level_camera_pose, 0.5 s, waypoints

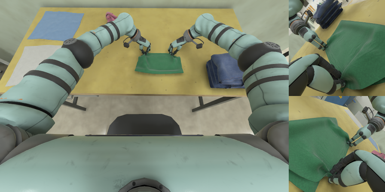R 187 511 468, -1 100 1, -100 -1 1, 0, tips 13 33 105, 19 45 105, 4 46 106. L 5 511 471, 1 100 0, -100 1 1, 0, tips 14 -32 104, 18 -42 106, 4 -42 105. Base. Head 0 63. Camera 1325, 0 95 32, 100 0 0
R547628367499600501400499501000t500500500i500500500m500500500 L501628368501600500400501501000t500500500i500500500m500500500 B500500500 E500500

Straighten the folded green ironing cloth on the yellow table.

R547625364498600500400498501000t505536479i497479489m500486493 L501624365503600500400503501000t504469482i497524487m501512493 E500499
